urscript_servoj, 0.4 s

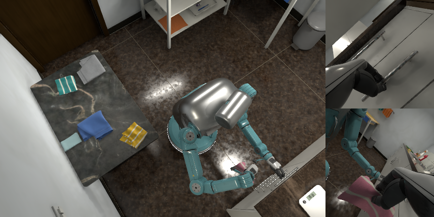R joints 89 26 -46 104 88 -91 -19, 532 -53 841, 0 0 -100, 2 100 0, 4, tips 15 30 124, 21 48 125, 4 49 125. L joints 27 -1 -7 85 17 12 -18, 705 165 657, 90 -6 -43, -43 2 -90, 0, tips 15 -40 124, 21 -52 126, 5 -51 123. Torso joints 78. Base. Camera 407 -558 2409, -31 19 -93, 59 81 -3
servoj([1.5517, 0.4520, -0.8022, 1.8107, 1.5446, -1.5933, -0.3402]) # right
rq_move(245) # right
set_thumb([0.015, 0.030, 0.124]) # right
set_index([0.021, 0.048, 0.125]) # right
set_middle([0.004, 0.049, 0.125]) # right
servoj([0.4733, -0.0218, -0.1275, 1.4869, 0.2999, 0.2096, -0.3145]) # left
rq_move(255) # left
set_thumb([0.015, -0.040, 0.124]) # left
set_index([0.021, -0.052, 0.126]) # left
set_middle([0.005, -0.051, 0.123]) # left
set_torso([0.078])
set_base([0.000, 0.000, 0.0000])

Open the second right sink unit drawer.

servoj([1.5514, 0.4526, -0.8020, 1.8125, 1.5447, -1.5934, -0.3393]) # right
rq_move(255) # right
set_thumb([0.016, 0.040, 0.122]) # right
set_index([0.020, 0.042, 0.122]) # right
set_middle([0.005, 0.046, 0.124]) # right
servoj([0.3863, -0.0228, -0.1270, 1.5893, 0.2927, 0.1945, -0.3224]) # left
set_thumb([0.020, -0.074, 0.105]) # left
set_index([0.018, -0.026, 0.112]) # left
set_middle([0.005, -0.043, 0.119]) # left
set_base([0.000, 0.000, 0.0004])
